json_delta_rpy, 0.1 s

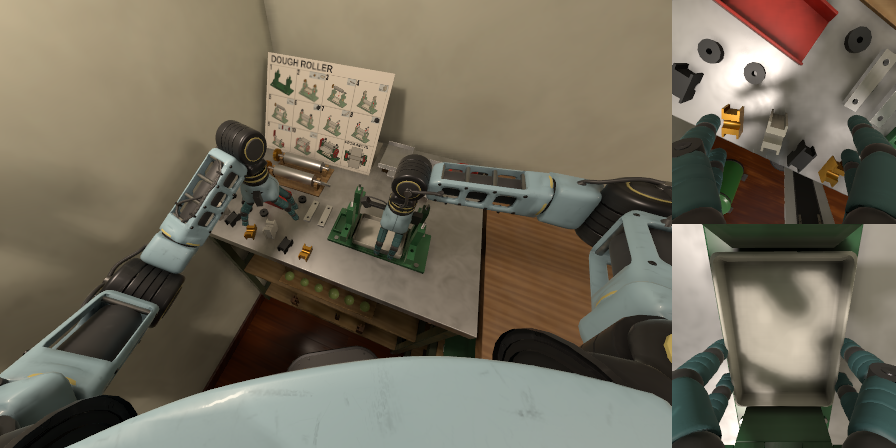R 414 -197 30, 0 0 -100, 87 -49 0, 94, tips 19 -55 131, 19 55 132, -19 55 132, -19 -55 132. L 502 115 74, 0 0 -100, 0 -100 0, 112, tips 19 66 131, 19 -66 131, -19 -66 131, -19 66 131. Base. Head -8 56. Camera 124 -10 559, 55 -8 -83, -14 -99 0

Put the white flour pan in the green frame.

{"right": {"grip": 0.85, "thumb": {"thumb_x": 0.0, "thumb_y": -15.8, "thumb_z": -1.7}, "index": {"index_x": 0.0, "index_y": 24.1, "index_z": -2.0}, "middle": {"middle_x": 0.0, "middle_y": 23.6, "middle_z": -1.8}, "ring": {"ring_x": 0.0, "ring_y": -23.8, "ring_z": -1.5}}}
